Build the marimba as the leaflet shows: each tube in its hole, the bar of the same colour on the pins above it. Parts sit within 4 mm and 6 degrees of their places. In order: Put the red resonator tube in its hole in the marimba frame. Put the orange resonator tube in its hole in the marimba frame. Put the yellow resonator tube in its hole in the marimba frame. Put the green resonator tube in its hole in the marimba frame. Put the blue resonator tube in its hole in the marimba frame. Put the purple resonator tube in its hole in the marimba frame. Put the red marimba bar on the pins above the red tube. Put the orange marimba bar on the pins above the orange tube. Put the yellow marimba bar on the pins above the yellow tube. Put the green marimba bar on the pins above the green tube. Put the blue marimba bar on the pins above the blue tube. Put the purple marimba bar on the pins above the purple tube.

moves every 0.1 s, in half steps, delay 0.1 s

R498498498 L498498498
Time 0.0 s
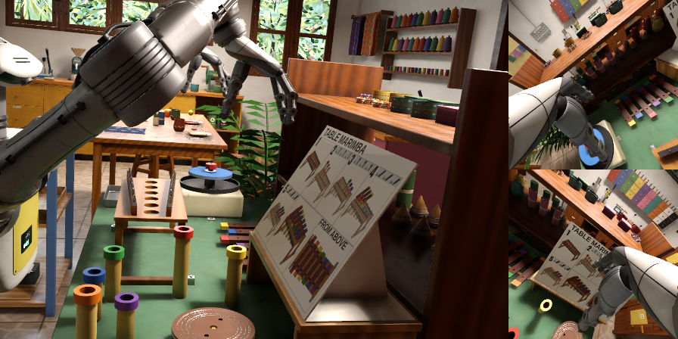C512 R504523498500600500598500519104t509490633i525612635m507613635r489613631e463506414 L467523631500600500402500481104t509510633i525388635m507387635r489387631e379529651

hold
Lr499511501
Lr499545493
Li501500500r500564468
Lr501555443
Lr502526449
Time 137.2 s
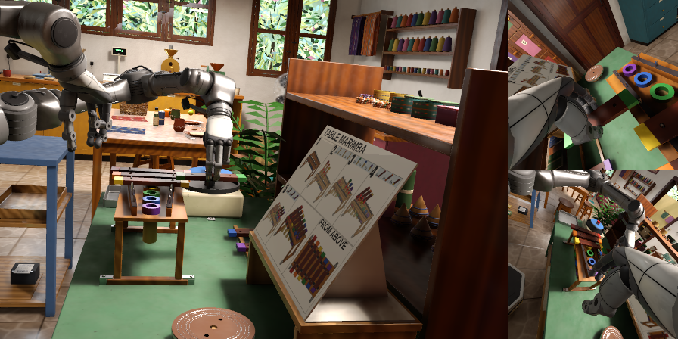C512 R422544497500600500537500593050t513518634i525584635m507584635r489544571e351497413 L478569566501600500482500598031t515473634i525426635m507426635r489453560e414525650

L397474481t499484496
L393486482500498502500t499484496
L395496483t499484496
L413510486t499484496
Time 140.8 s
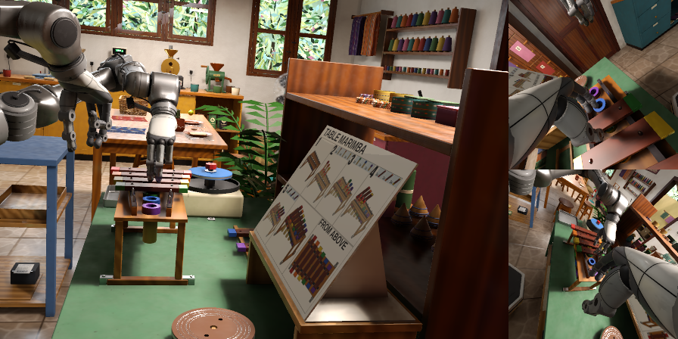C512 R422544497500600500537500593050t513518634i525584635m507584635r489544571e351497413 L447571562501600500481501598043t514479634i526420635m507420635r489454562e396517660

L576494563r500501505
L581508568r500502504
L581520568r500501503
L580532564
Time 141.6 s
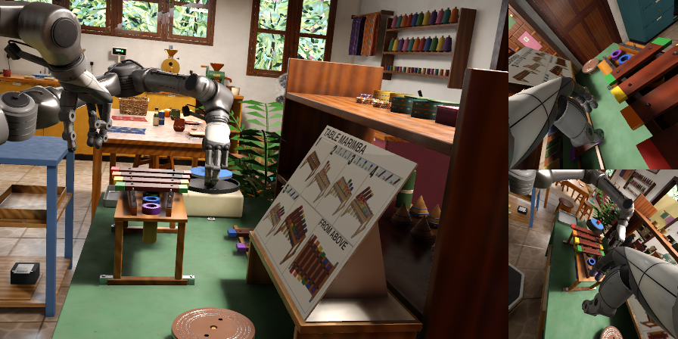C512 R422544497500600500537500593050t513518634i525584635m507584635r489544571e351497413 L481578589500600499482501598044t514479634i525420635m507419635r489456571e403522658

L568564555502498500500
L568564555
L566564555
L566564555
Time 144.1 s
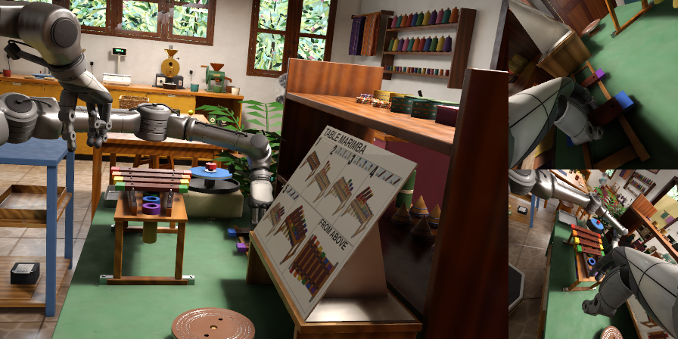C512 R422544497500600500537500593050t513518634i525584635m507584635r489544571e351497413 L513621616500600500481500598036t514475634i525425635m507423635r489456571e427550638

Lt501486497i500504499m500508498r500500497
Lt501483496i499507499m500508497
Lt501485496m499508497r500500497
Lt501484496i499508498m499510497r500500497
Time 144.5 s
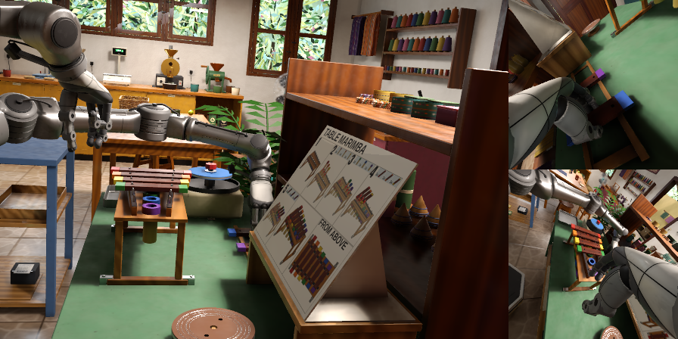C512 R422544497500600500537500593050t513518634i525584635m507584635r489544571e351497413 L513621616500600500481500598032t515472634i525425635m507425635r489456568e427550638

L498492498t501485496r500500497
L498484498t501485496r500500497
L496468498t501484496m500509497r500499497
L492452497t501484496r500499497
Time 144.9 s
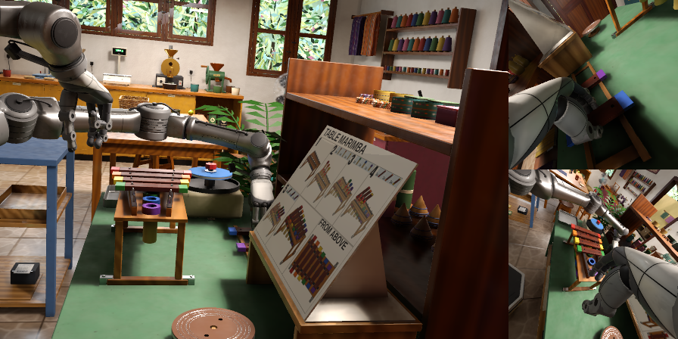C512 R423544497500600500537500593050t513518634i525584635m507584635r489544571e351497413 L513620615500600500481500598031t515473634i525426635m507426635r489456565e427550638

L483436489t501484496r500499497
L474424474t501484496e480454523
L463418461t501484496r500499498
L455418455t501484496
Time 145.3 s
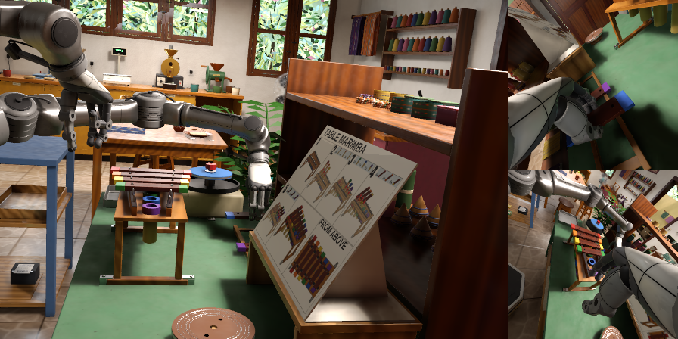C512 R422544497500600500537500593050t513518634i525584635m507584635r489544571e351497413 L510605612500600501481500598031t515473634i525426635m507426635r489455561e423542643

L451420452t501484496r500498499
L451420450t500484496
L451420450t500484496
L451420450t500484496
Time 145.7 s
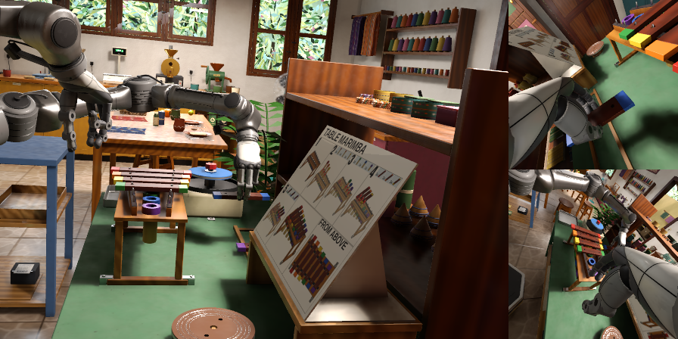C512 R422544497500600500537500593050t513518634i525584635m507584635r489544571e351497413 L499588601501600501481499598031t515473634i525426635m507426635r489453560e415531650

L451422448t500484496
L450424446t500484496
L444432442t500484496
L438444438t500484496
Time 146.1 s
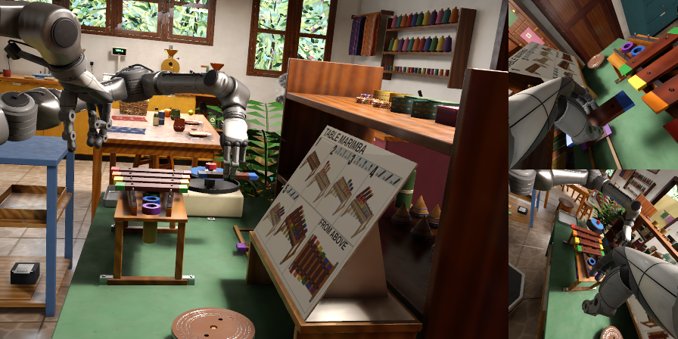C512 R422544497500600500537500593050t513518634i525584635m507584635r489544571e351497413 L489572590501600501481499598031t515473634i525426635m507426635r489453560e409525654

L435458433t500484496
L431472429t500484496e492484501
L429484427t500484496
L427494425t500484496
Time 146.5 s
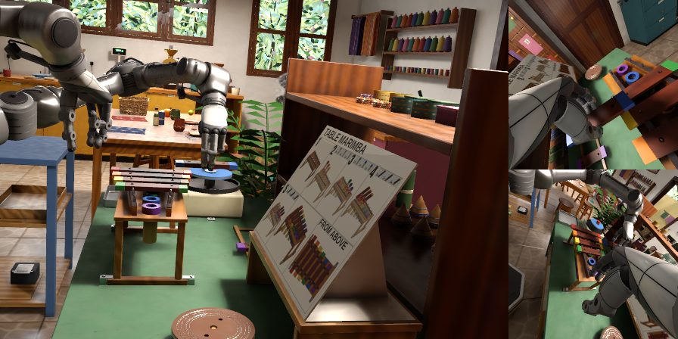C512 R422544497500600500537500593050t513518634i525584635m507584635r489544571e351497413 L475564575501600501481499598031t515473634i525426635m507426635r489453560e405520655

L427498425t500484496
L427498425t500484496
L427498425t500484496
L429500429t500484496
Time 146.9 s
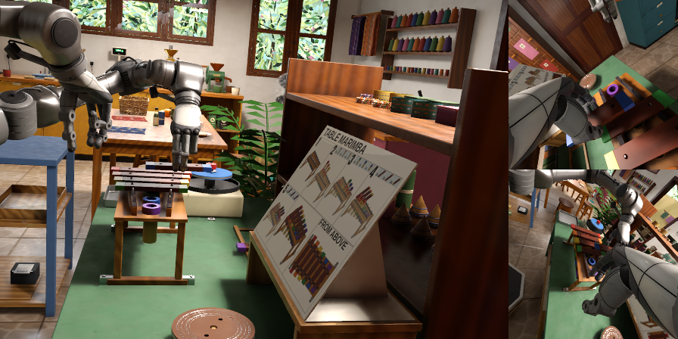C512 R422544497500600500537500593050t513518634i525584635m507584635r489544571e351497413 L459564558500600501481499598031t515473634i525426635m507426635r489453560e406519655

L442512442t500484496
L457526457t500484496
L476530476t500484496
L490528493t500484496
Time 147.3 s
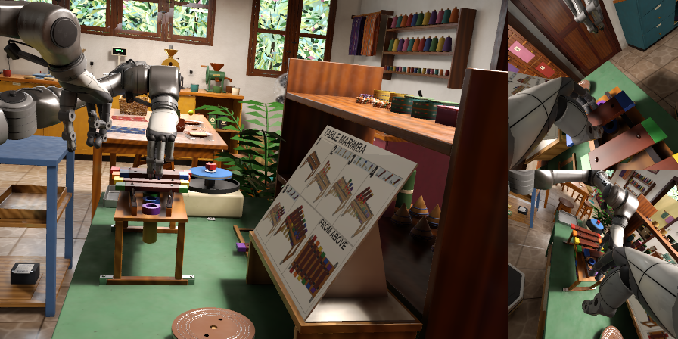C512 R422544497500600500537500593050t513518634i525584635m507584635r489544571e351497413 L448568547500600501481499598031t515473634i525426635m507426635r489453560e409521652

L496520500t500484496
L498510500t500484496i500506499
Lt500484496
Lt500484496
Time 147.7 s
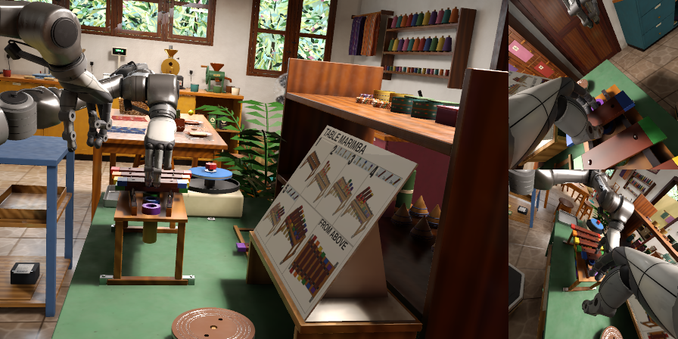C512 R422544497500600500537500593050t513518634i525584635m507584635r489544571e351497413 L448572547500600500481500598031t515473634i526425635m507426635r489453560e410522652

Lt500484496
Lt499484496
L498500500t499484496
L498504500t499484496
L498508500t499484496e502498496
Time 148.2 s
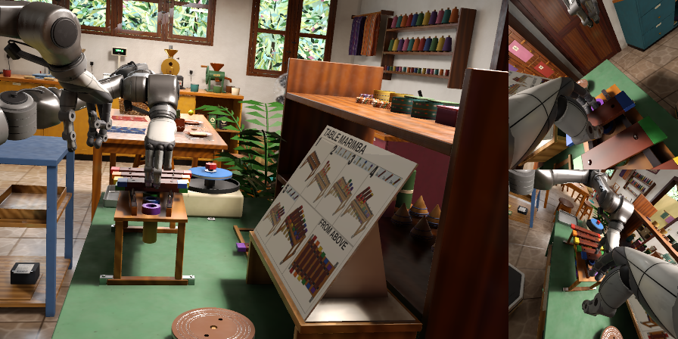C512 R422544497500600500537500593050t513518634i525584635m507584635r489544571e351497413 L448573547500600500481500598031t515473634i526425635m507426635r489453560e410522652

L496510500500502500500t499484496
L496508498t499484496
L498510500t499484496
L498508500t499484496
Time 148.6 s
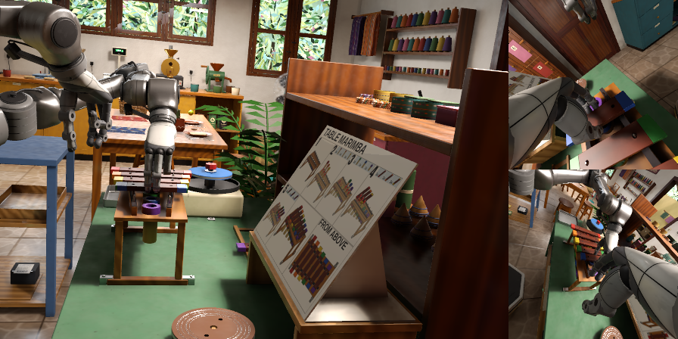C512 R422544497500600500537500593050t513518634i525584635m507584635r489544571e351497413 L448575547500600500482500598031t515473634i526425635m507426635r489453560e410522652

L498504500t499484496
Lt499484496
Lt499484496
Lt499484496i499507498
L496498498t499488497i499505499m500506498
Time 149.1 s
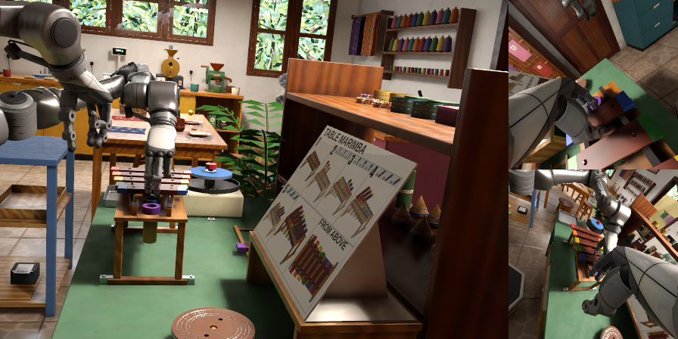C512 R422544497500600500537500593050t513518634i525584635m507584635r489544571e351497413 L448577547500600500482500598031t515473634i526425635m507426635r489453560e410522652

L496506498t500496500i500502500m500502500
L496512500t500501500i500499500m500499500
L496508500
Li500499500m500499500
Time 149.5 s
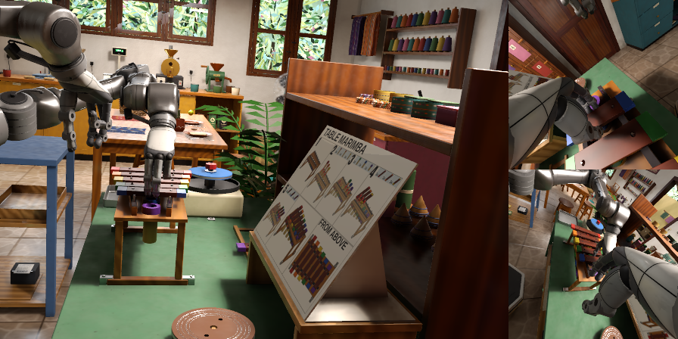C512 R422544497500600500537500593050t513518634i525584635m507584635r489544571e351497413 L448578547500600500482500598033t514474634i526425635m507425635r489453560e410523652

L498494500t500501500i500499500m500499500
L498486500t500502500i500497500m500497500
L498470498t499504500i500496500m500496500
L500458500i500497500r500501502
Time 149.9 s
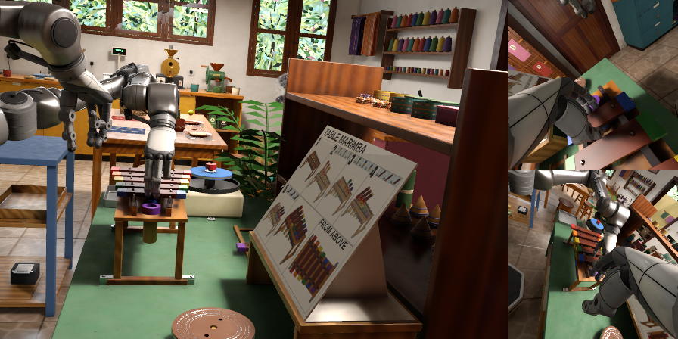C512 R422544497500600500537500593050t513518634i525584635m507584635r489544571e351497413 L448577547500600500482500598037t514476634i526423635m507423635r489453560e410523652

L521458514r500503506
L544464527i500499500r500503507
L567480539r500502507
L581498546r500501505
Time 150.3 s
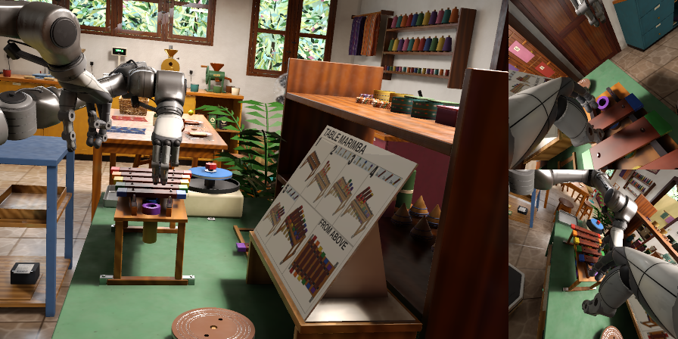C512 R422544497500600500537500593050t513518634i525584635m507584635r489544571e351497413 L453569550500600500482500598043t514479634i526420635m507420635r489456565e409521652

L585514548500498500500r500500504
L583526548
L579538546
L575548543e527520482
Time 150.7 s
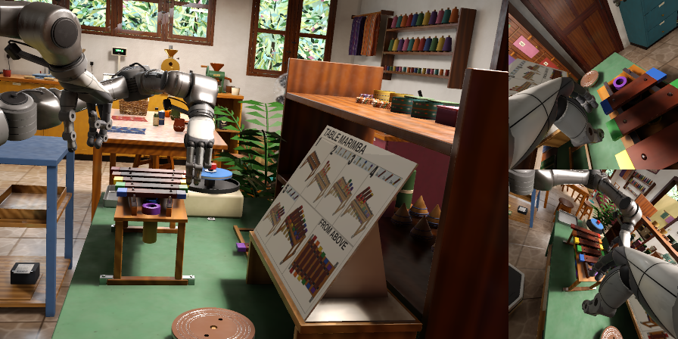C512 R422544497500600500537500593050t513518634i525584635m507584635r489544571e351497413 L472572560499600499481501598043t514479634i526420635m507420635r489456571e412524651

L573554541
L571556541
L569560541
L569560539
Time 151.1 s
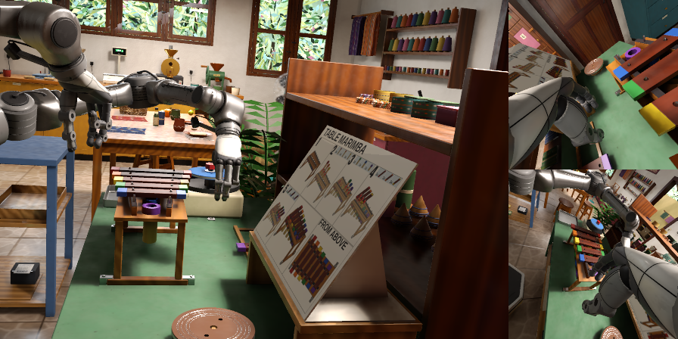C512 R422544497500600500537500593050t513518634i525584635m507584635r489544571e351497413 L489584570499600499481501598043t514479634i526420635m507420635r489456571e417529648

L569560541
L569560541
L569558539
L567558539e544544443
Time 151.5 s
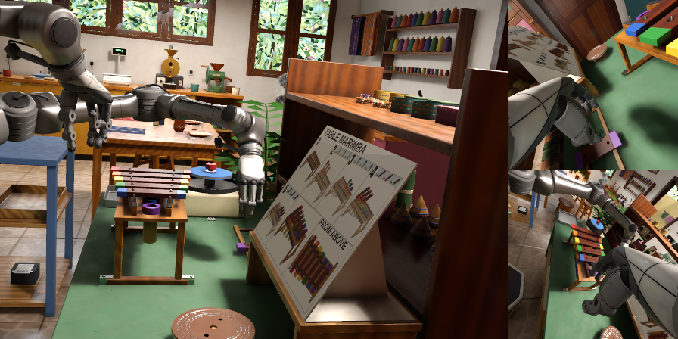C512 R422544497500600500537500593050t513518634i525584635m507584635r489544571e351497413 L505597579499600499481501598043t514479634i526420635m507420635r489456571e425538641

L556560532e540542443
L542560523e534542448
L521550512
L504534502
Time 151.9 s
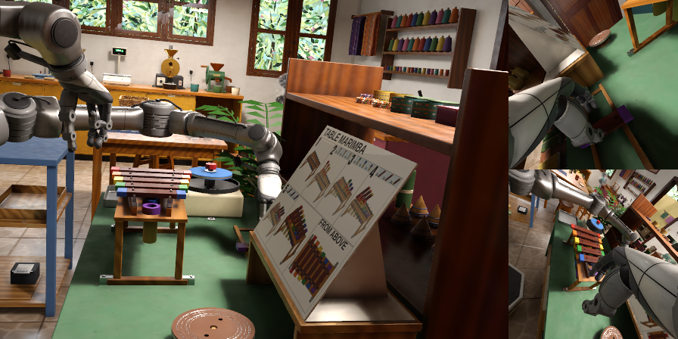C512 R423544497500600500537500593050t513518634i525584635m507584635r489544571e351497413 L518611587499600499481501598043t514479634i526420635m507420635r489456571e432548630

L496518500
L496508498
hold
hold
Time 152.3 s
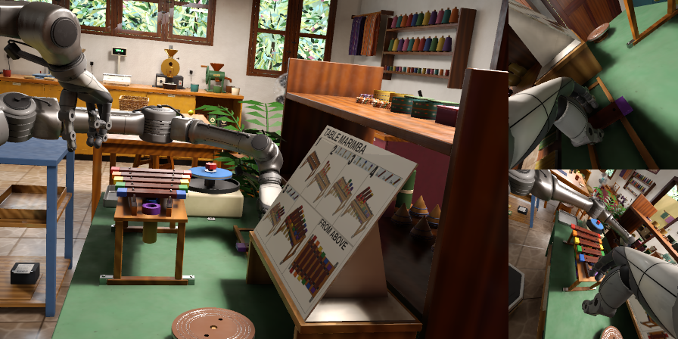C512 R422544497500600500537500593050t513518634i525584635m507584635r489544571e351497413 L519617587500600499481501598043t514479634i526420635m507420635r489456571e433551629

L496498500
hold
hold
hold
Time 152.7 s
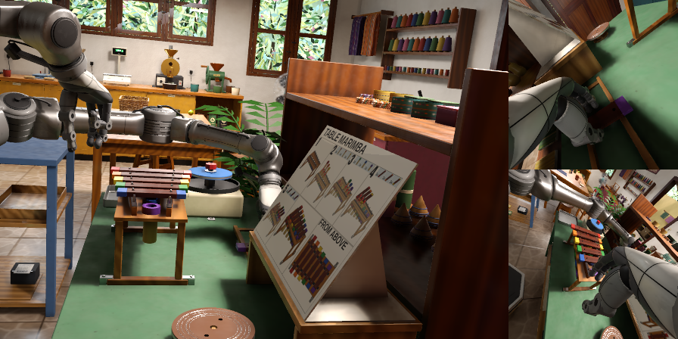C512 R422544497500600500537500593050t513518634i525584635m507584635r489544571e351497413 L519617587500600500481500598043t514479634i526420635m507420635r489456571e433551629

L496508498t501497500i500503500m500504500
L496520498t501495500i500504500m500505500
L496518500i500504500m500505500
L496510500t501496500i500504500m500501500
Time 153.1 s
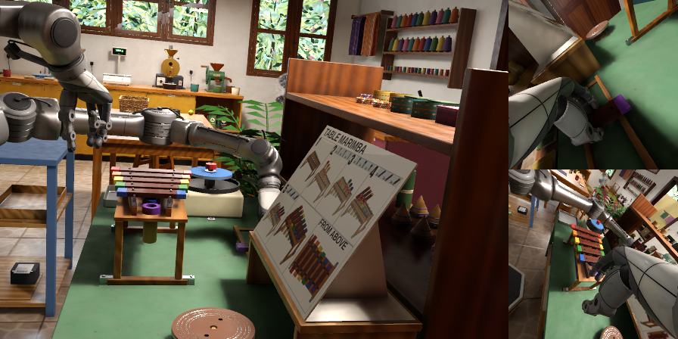C512 R422544497500600500537500593050t513518634i525584635m507584635r489544571e351497413 L519620587500600500481500598037t514476634i526423635m507424636r489456571e433552628

L496504500t501496500i500504500
Lt500501500i500504500
Lt500497499i499501500m499503499
Lt501490498i499504499m499506498r500500498
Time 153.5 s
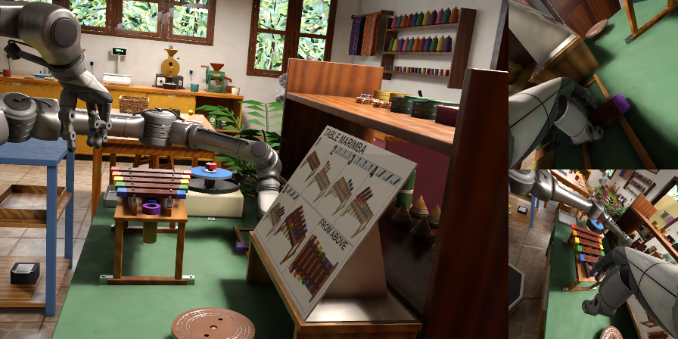C512 R422544497500600500537500593050t513518634i525584635m507584635r489544571e351497413 L519621587500600500481500598035t514475634i526425635m507424636r489456571e433553628

Lt501483496i499506498m499509497r500500497
Lt501483496i499507498r500500497
Lt501483496i499508498m500509498r500500497
Lt501484496r500500497
L498490500t501484496r500500497
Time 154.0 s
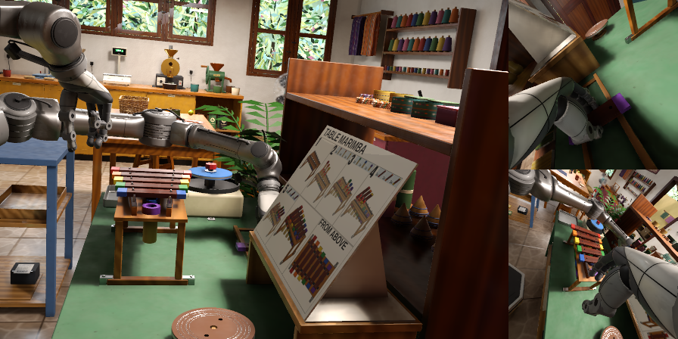C512 R422544497500600500537500593050t513518634i525584635m507584635r489544571e351497413 L519622587500600500481500598031t515473634i525426635m506426635r489456568e433553628

L498484500t501484496r500499497
L496470498t501484496r500499497
L494454496t501484496r500499497
L481434487t500484496r500499497
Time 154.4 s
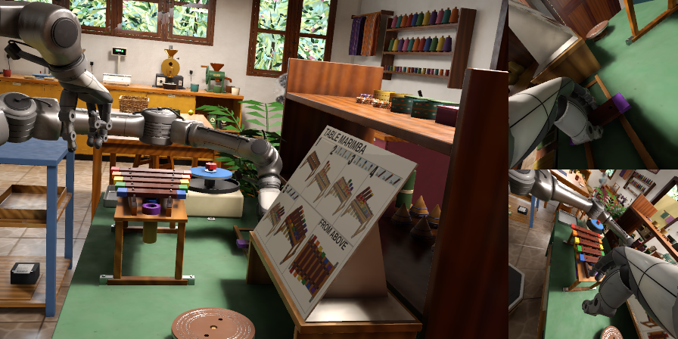C512 R423544497500600500537500593050t513518634i525584635m507584635r489544571e351497413 L519619587500600500481500598031t515473634i525426635m507426635r489455564e433552629

L468422476t500484496e482454525
L454420467t500484496r500499498
L445420458500500500500t500484496m500508497r500499499
L441422456t500484496
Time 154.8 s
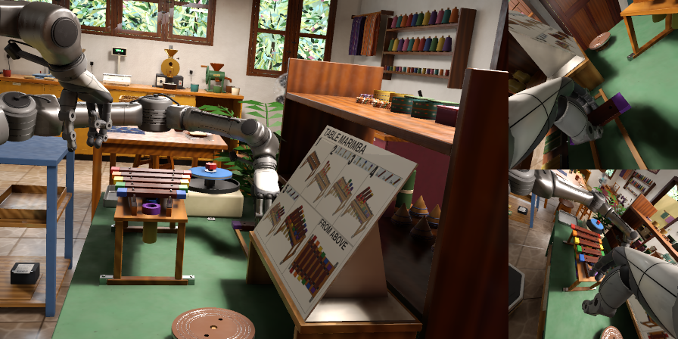C512 R422544497500600500537500593050t513518634i525584635m507584635r489544571e351497413 L513603582500600500481500598031t515473634i525426635m507426635r489454561e429542635

L441420454t500484496
L441420454t500484496
L441420454t500484496
L441422456t500484496
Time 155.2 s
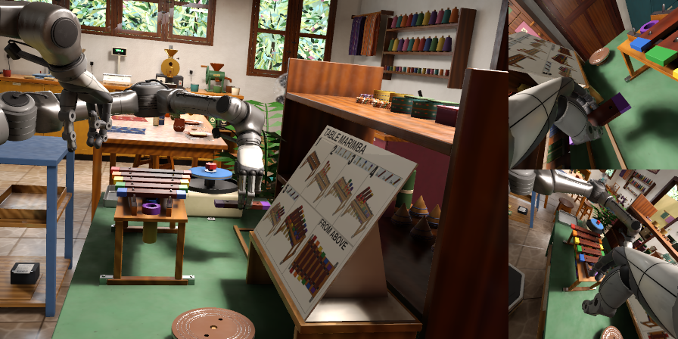C512 R422544497500600500537500593050t513518634i525584635m507584635r489544571e351497413 L500586573501600500481500598031t515473634i525426635m507426635r489454560e423533642

L439426454t500484496i500507499e490468503
L436432447t500484496e490470501
L430442443t500484496
L424458441t500484496
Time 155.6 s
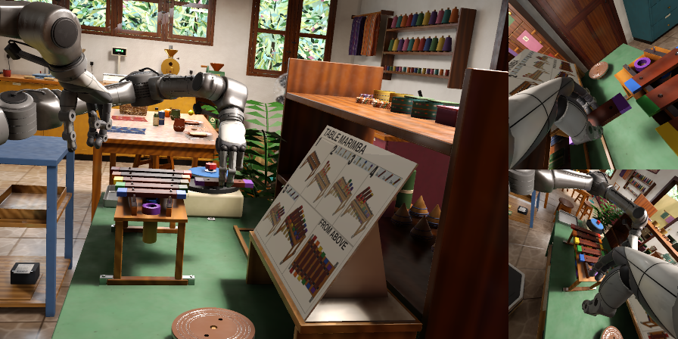C512 R422544497500600500537500593050t513518634i525584635m507584635r489544571e351497413 L487571562501600500480500598031t515473634i526426635m507426635r489454560e419525645

L418472438t500484496
L416484436t500484496
L416492436t500484496
L416496434t500484496
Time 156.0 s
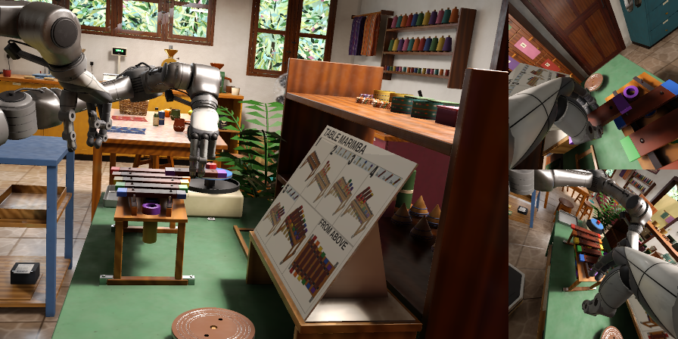C512 R422544497500600500537500593050t513518634i525584635m507584635r489544571e351497413 L470564549501600500480500598031t515473634i526426635m507426635r489454560e417523645

L418500436t500484496e513494483
L432514447t500484496e513494483
L449524460t500484496e515506485
L471530480t500484496
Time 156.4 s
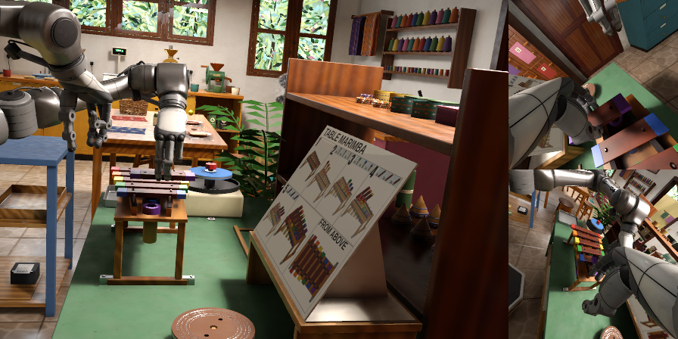C512 R422544497500600500537500593050t513518634i525584635m507584635r489544571e351497413 L454566536500600501480500598031t515473634i526426635m507426635r489454560e419521642

L490530495t500484496
L498520500t500484496
L498510500t500484496
Lt500484496
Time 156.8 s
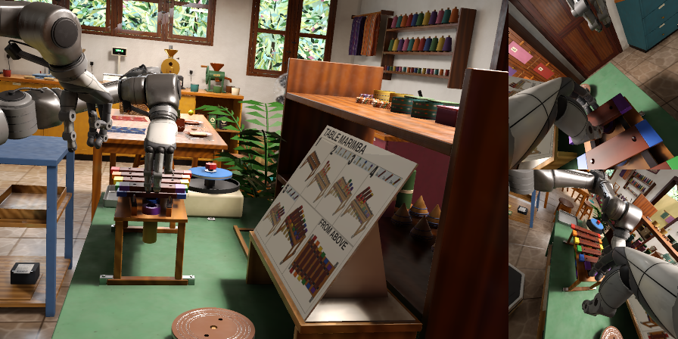C512 R423544497500600500537500593050t513518634i525584635m507584635r489544571e351497413 L450572533500600500481500598031t515473634i526426635m507426635r489454560e421523642

Lt500484496
L498498498t500484496
Lt500484496
Lt500484496
L496502498t500484496
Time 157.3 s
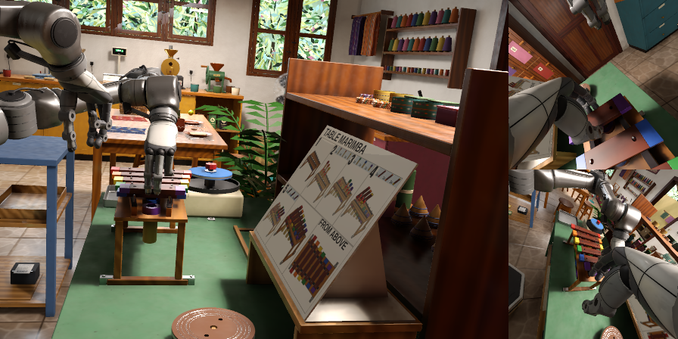C512 R422544497500600500537500593050t513518634i525584635m507584635r489544571e351497413 L451573533500600500481500598031t515473634i526426635m507426635r489454560e421524642

L496506498500498498500t500484496
L498510498t500484496
L498512500t500484496
L496512500t500484496
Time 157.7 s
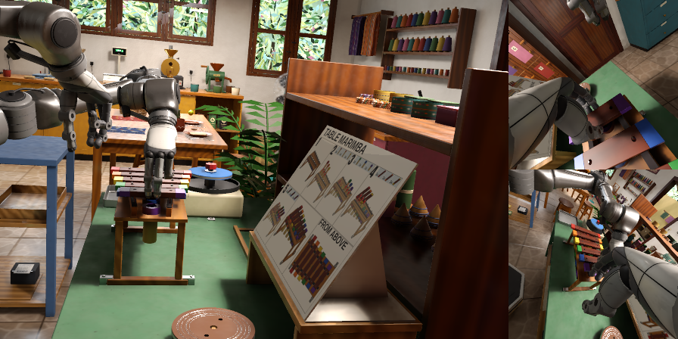C512 R422544497500600500537500593050t513518634i525584635m507584635r489544571e351497413 L451575533501600500480500598031t515473634i526426635m507426635r489454560e421524642

L496508500t500484496i499507498
Lt500484496
Lt500484496
Lt500484496
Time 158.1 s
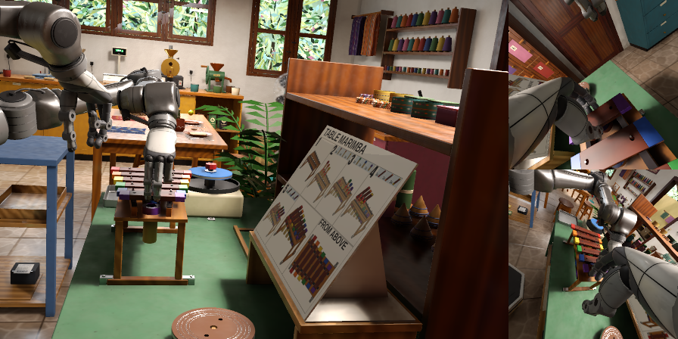C512 R422544497500600500537500593050t513518634i525584635m507584635r489544571e351497413 L451576533501600500480500598031t515473634i526426635m507426635r489454560e421525642

Lt500484496
L498500500t500488498i499505499m499506498
L498508500t500496499i500502499m500502499
L496514498t500501500i500499500m500499500
L496510498
Li500499500m500499500
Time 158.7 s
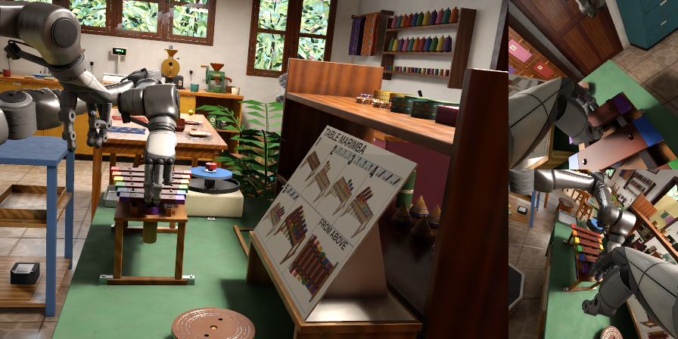C512 R422544497500600500537500593050t513518634i525584635m507584635r489544571e351497413 L451578533501600500480500598033t514475634i526425635m507425635r489454560e421526642

L498494500t500501500i500499500m500499500
L498486500t500503500i500497500m500497500
L498470500t499507500i500493500m500493500r500501503
L496454502t498509500i500490500m500490500r500501506
